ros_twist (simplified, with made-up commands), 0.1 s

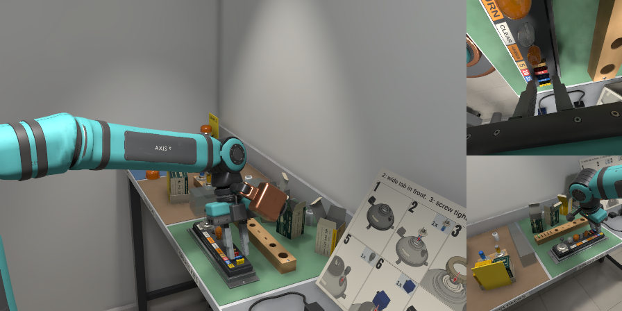R 527 154 56, 7 -37 -93, 98 19 0, 26. Camera 287 -698 636, 24 90 -36, 97 -25 2

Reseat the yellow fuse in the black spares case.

twist: {linear: {x: 0.018, y: -0.091, z: 0.032}, angular: {x: -0.17, y: -0.02, z: 0.00}}
gripper: {position: 0.026}
